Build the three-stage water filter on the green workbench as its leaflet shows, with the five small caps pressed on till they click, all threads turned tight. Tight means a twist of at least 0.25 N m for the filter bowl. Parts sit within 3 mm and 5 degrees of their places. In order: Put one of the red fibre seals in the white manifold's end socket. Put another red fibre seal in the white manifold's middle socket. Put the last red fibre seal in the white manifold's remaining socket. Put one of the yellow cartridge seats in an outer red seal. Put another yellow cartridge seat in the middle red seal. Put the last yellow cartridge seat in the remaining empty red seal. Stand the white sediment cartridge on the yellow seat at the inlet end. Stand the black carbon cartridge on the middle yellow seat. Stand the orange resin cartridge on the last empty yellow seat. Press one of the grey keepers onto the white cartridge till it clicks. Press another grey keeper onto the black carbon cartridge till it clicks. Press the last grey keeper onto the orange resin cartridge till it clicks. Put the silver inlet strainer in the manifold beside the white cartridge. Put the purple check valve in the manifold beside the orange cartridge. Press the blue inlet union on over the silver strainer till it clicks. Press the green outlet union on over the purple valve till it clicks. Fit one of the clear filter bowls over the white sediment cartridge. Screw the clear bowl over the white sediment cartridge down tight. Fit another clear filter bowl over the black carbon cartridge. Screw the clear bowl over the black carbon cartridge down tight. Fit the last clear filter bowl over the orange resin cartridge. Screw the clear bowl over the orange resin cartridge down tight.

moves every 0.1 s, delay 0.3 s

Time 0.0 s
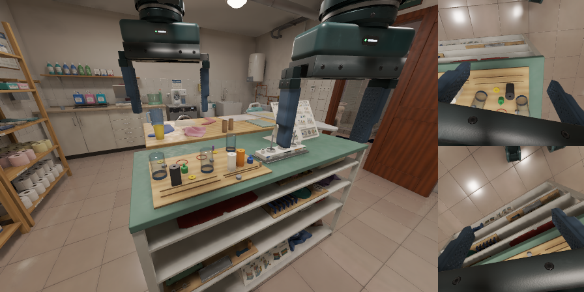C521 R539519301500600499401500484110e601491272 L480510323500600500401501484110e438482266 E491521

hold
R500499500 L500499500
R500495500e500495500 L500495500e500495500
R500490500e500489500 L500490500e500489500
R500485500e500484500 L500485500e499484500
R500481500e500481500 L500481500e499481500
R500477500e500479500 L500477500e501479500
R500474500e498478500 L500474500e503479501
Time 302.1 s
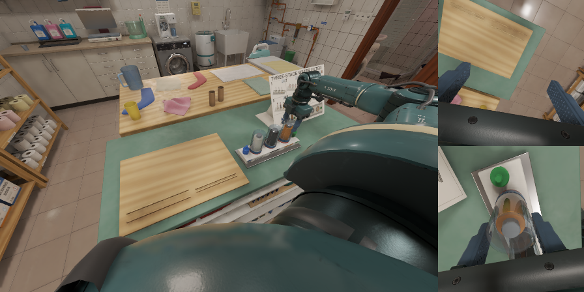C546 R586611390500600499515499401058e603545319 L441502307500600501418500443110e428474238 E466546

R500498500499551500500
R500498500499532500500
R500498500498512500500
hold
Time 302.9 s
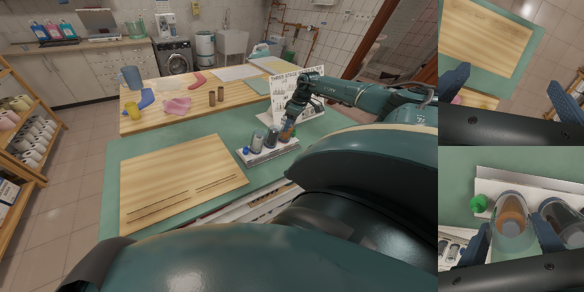C546 R586612391500600500432500427058e603545320 L441502307500600501418500443110e427474238 E466546

hold
R500501500500496500500
R500501500500477500500
R501500499500457500500
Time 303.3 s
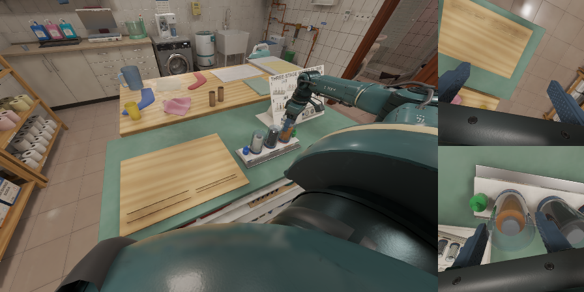C546 R586611391500600499431499427067e603545320 L441502307500600501418501443110e428474238 E466546

R500500499500447500500
R500500500501445500500
R500500500501445500500
R500500500500446500500
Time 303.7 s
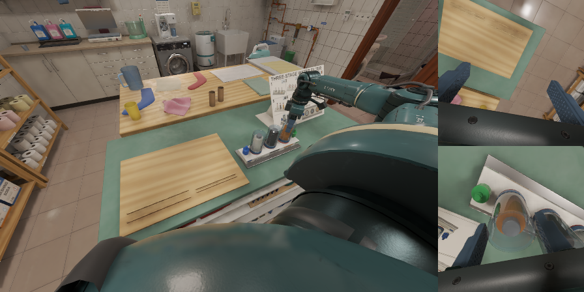C546 R586611391500600499468499405067e603545320 L441502307500600501418501443110e427474238 E466546

R500500500500445500500
R500500500500445501500
R500500500501445501500
R500500500501445501500
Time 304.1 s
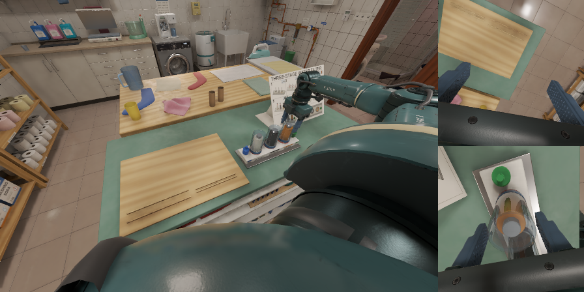C546 R586611391500600499547499411067e603545320 L441502307500600501418501443110e427474238 E466546

R500500500500445500500
R500500500500446500500
R500500500501446500500
R500500500501445501500
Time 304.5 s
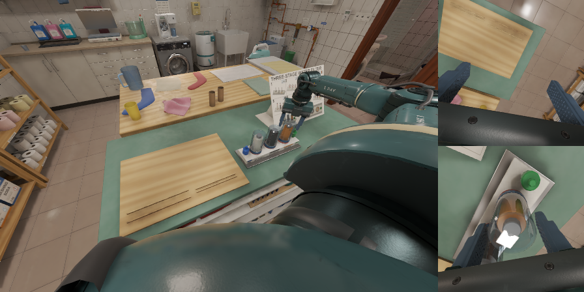C546 R586611391500600499596500474067e603545320 L441502307500600501418501443110e427474238 E466546

R500500500500445501500
R500500500500445500500
R500500500501445500500
R500500500501445501500
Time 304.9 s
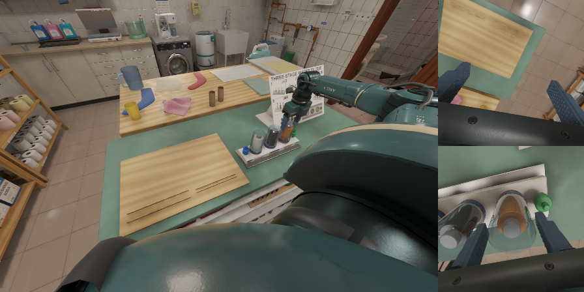C546 R586611391500600499586501552067e603545320 L441502307500600501418501443110e427474238 E466546

R500500500500445501500
R500500500500445500500
R500500500500445500500
R500500500501445500500
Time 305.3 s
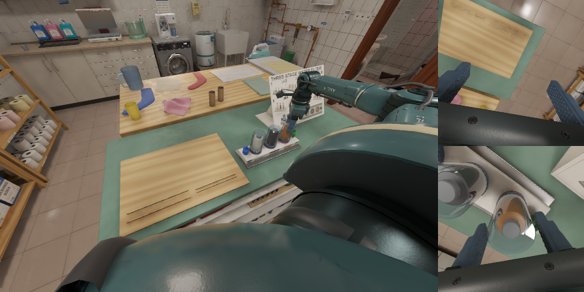C546 R586611391500600499511501599067e603545320 L441502307500600501418501443110e427474238 E466546

R500500500501446501500
R500500500500446501500
R500500500500445500500
R500500500500448500500
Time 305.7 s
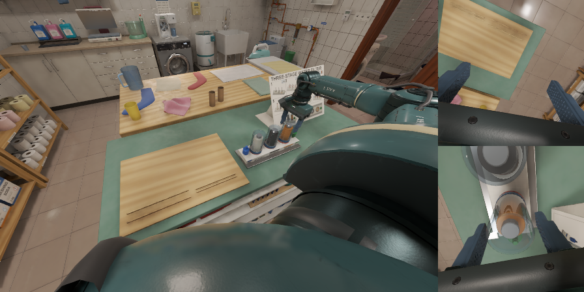C546 R586611391500600499435500576067e603545320 L441502307500600501418501443110e428474238 E466546

R501500500500468500500
R500500500500488500500
hold
R500500501500500500485
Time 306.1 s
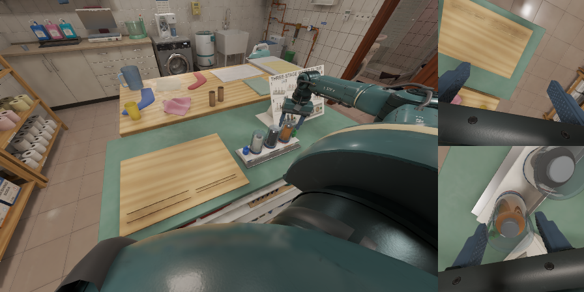C546 R586611391500600499402500521067e603545320 L441502307500600501418501443110e428474238 E466546

hold
R500500500
hold
R499500500500504500500
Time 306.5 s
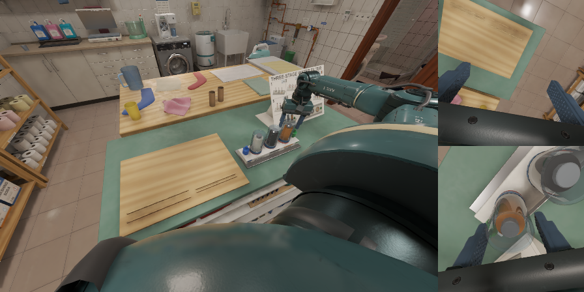C546 R586611391500600499401500517061e603546320 L441502307500600501418501443110e428474238 E466546

R499500500500523500493
R499500500500543500504
R499500500500553500500
R499499500500556499500
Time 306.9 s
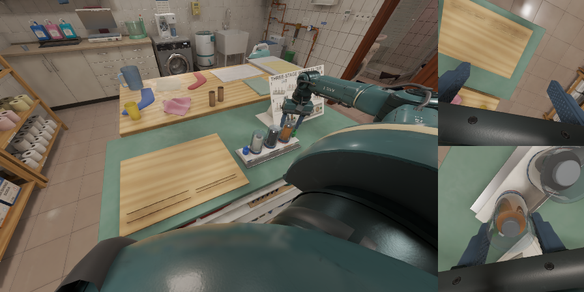C546 R586611391500600499403500523057e603546320 L441502307500600501418500443110e427474238 E466546

R499499500500556499500
R498499500499556500500
R498499500499555500500
R498499500499555500500
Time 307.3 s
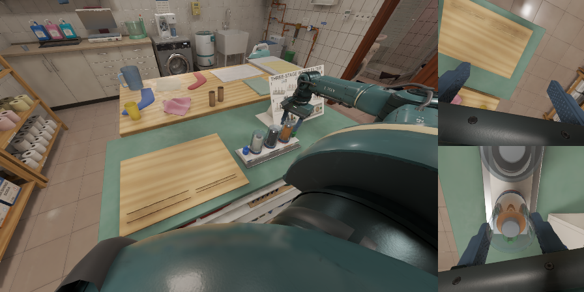C546 R586611391500600499446500584057e603545320 L441502307500600501418500443110e427474238 E466546

R498499500499556500500e499498503
R498499501499556500500
R498499501499556500500
R498499501499555500500
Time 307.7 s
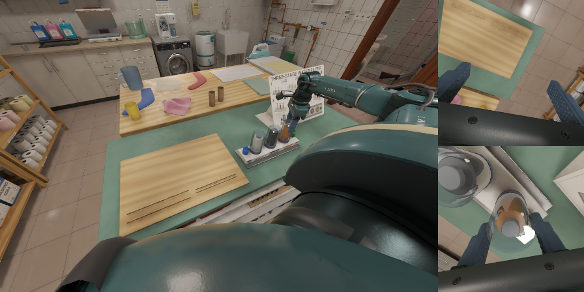C546 R586611391500600500524500597057e604545319 L441502307500600501418500443110e427474238 E466546

R498499502499555501500
R498499502499556501500
R498499502500556501500
R499498502500556500500
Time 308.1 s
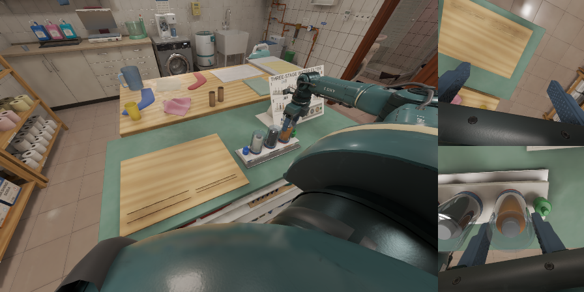C546 R586612390501600499587500549057e603545320 L441503307500600501418500443110e427474238 E466546

R499498502500556500500
R499498502500556500500
R500498502500556500500
R500498502500556500500
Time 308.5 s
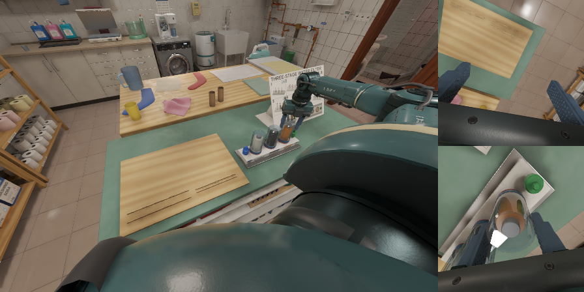C546 R586612390500600499592499461057e603545320 L441503307500600501418500443110e427474238 E466546

R500498502499556499500
R500498502499555499500
R500498501499555500500
R500498501499556500500
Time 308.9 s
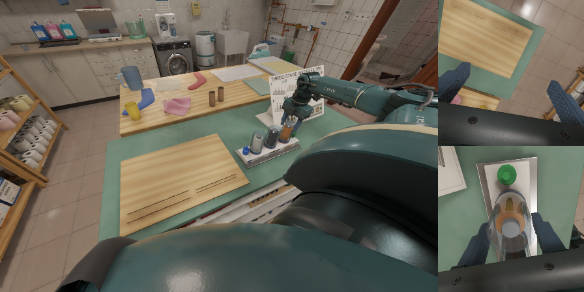C546 R586612390500600499544499410057e603545319 L441503307500600501418501443110e427474238 E466546

R500498501499556500500
R500498501499552500500
R500498500499533500500
R500498500499513500500
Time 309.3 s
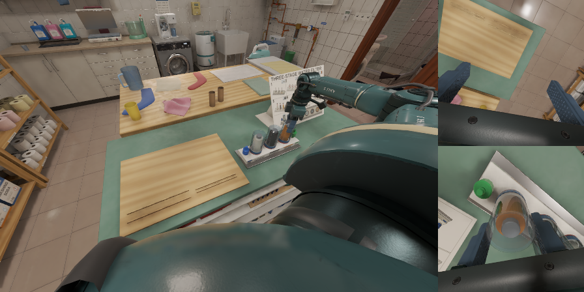C546 R586612391500600500455500410057e603545319 L441503307500600501418500443110e427474238 E466546

hold
hold
hold
hold
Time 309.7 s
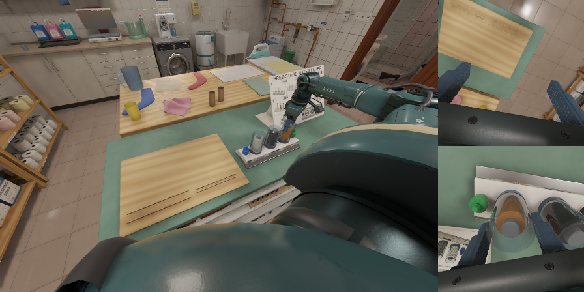C546 R586612391501600500431500427057e603545319 L441503307500600501418500443110e427474238 E466546

R500498500499500501510
R500498500499500501509
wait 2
R500500500500489500500
R500500500500468500500
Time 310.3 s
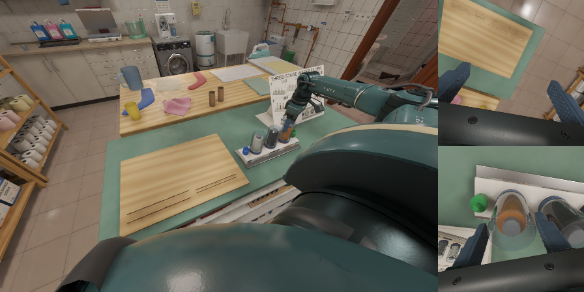C546 R586611391500600499431499427066e603546320 L441503307500600501418500443110e427474238 E466546

R500500499500453500500
R500501499501448500500
R500500500501447500500
R500500500500448500500
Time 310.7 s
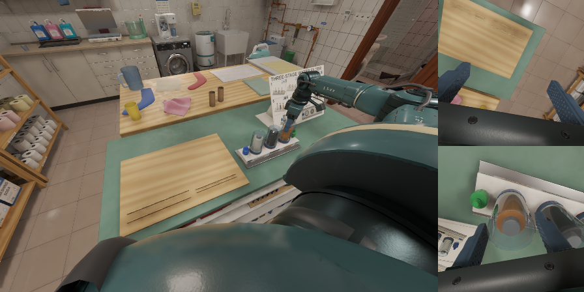C546 R586611391500600499448499414066e603546320 L441503307500600501418500443110e427474238 E466546

R500500500500448500500
R500500500500448501500
R500500500501447501500
R500500500501447500500
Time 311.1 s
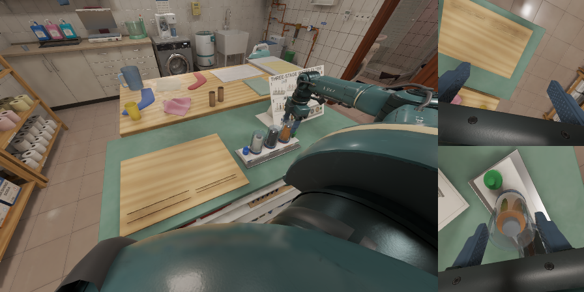C546 R586611391500600499523499403066e603546320 L441503307500600501418501443110e427474238 E466546

R501500500501448500500
R500500500500448500500
R500500500500448500500
R500500500500447501500
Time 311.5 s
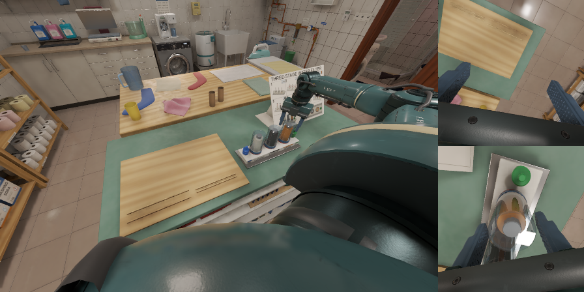C546 R586611391500600499585500447066e603546320 L441503307500600501418501443110e427474238 E466546

R500500500500447501500
R500500500501448500500e501496502
R500500500501448500500
R500499501500448501500
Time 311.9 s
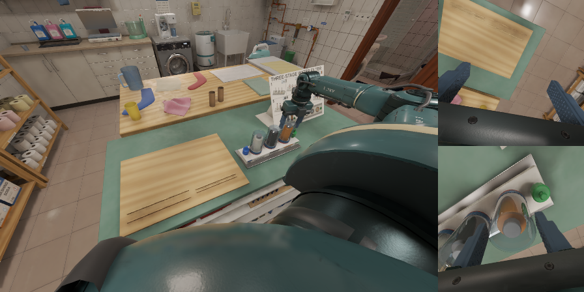C546 R586611391500600499598500522066e603546320 L441503307500600501418501443110e427474238 E466546

R500500500500448501500
R500500500500448500500
R500500500501447500500
R499501500500447501500
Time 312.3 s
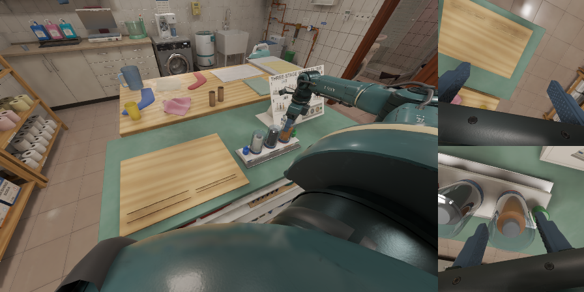C546 R586611391500600499555501584066e603545320 L441502307500600501418501443110e427474238 E466546

R500500500500448501500
R500500500500448500500
R501500500501448500500
R500500500501447500500
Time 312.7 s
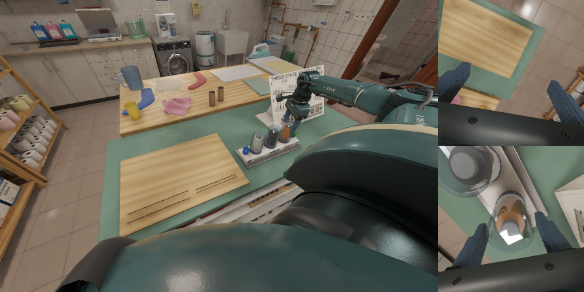C546 R586611391500600499471501596066e603545320 L441503307500600501418501443110e427474238 E466546

R500500500500459500500
R500500500500480500500
hold
hold
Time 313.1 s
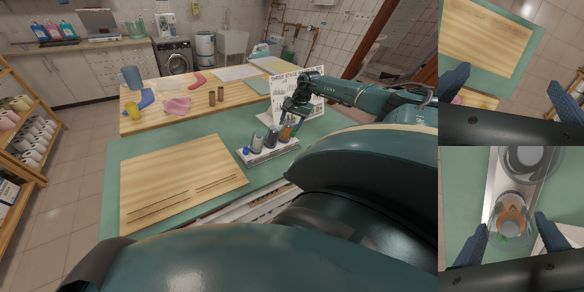C546 R586611391500600499417500556066e603545320 L441503307500600501418500443110e427474238 E466546

R500500500500500500485
hold
hold
R499500500
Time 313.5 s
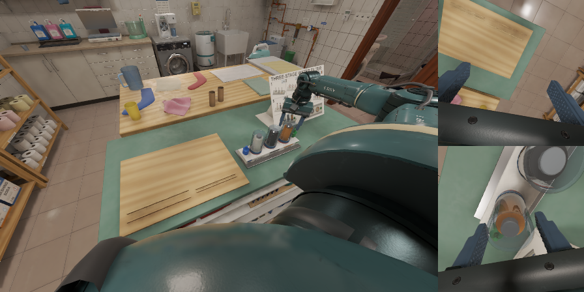C546 R586611391500600499408500540066e603545320 L441503307500600501418500443110e427474238 E466546

R499500500500513500500
R499500500500535500493
R499500500499550500504
R499500500499555500500
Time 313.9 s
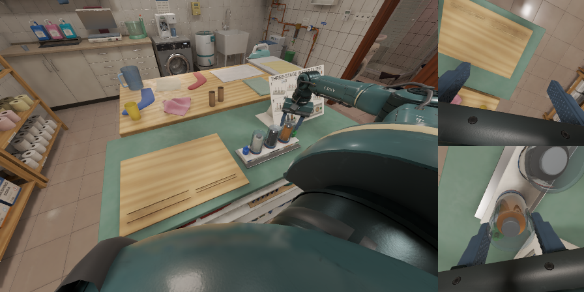C546 R586611391500600499408501540057e603545320 L441502307500600501418500443110e427474238 E466546

R499500500499556500500
R499500500499556500500
R498499500499556500500
R498499501499556500500
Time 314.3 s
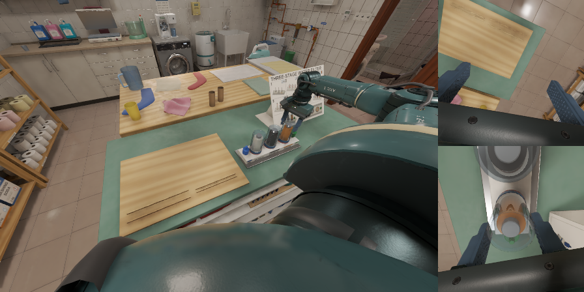C546 R586611391500600499459501591057e603545320 L441502307500600501418500443110e427474238 E466546

R498499501499556500500
R498499501499556500500
R498499501499557500500
R498499501499557500500
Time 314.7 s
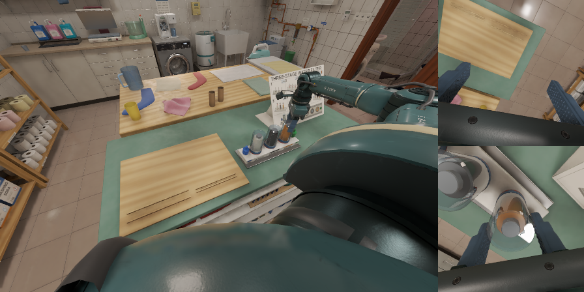C546 R586611391500600500530500595057e603545319 L441502307500600501418500443110e427474238 E466546

R499499501499556501500
R499499501500556500500
R499499502500556500500
R499499502500556500500
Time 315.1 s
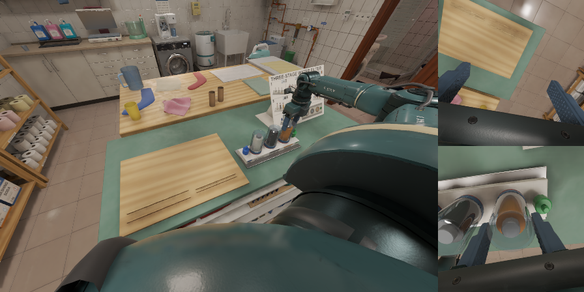C546 R586611390501600499595500532057e603545320 L441502307500600501418500443110e427474238 E466546

R499499502500556500500
R499499502500557500500
R500499501500557499500
R500498501499556499500
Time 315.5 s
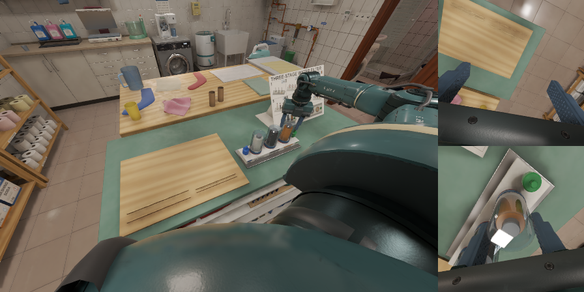C546 R586611390500600499592500462057e603546320 L441502307500600501418500443110e427474238 E466546

R500498501499556499500
R500498501499556499500
R500498501499548500500
R500498501499533500500e499498503
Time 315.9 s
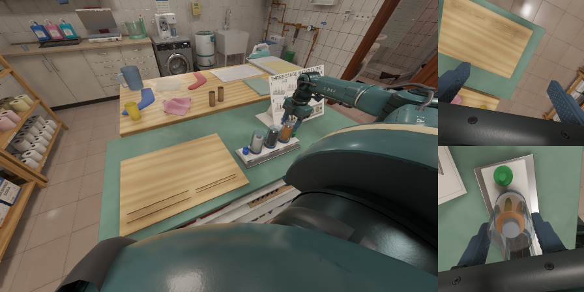C546 R586611390500600499534500406057e603545319 L441502307500600501418500443110e427474238 E466546

R500498501499521500500
R500498501499517500500
R500498501499513500500
R500498501499508500500
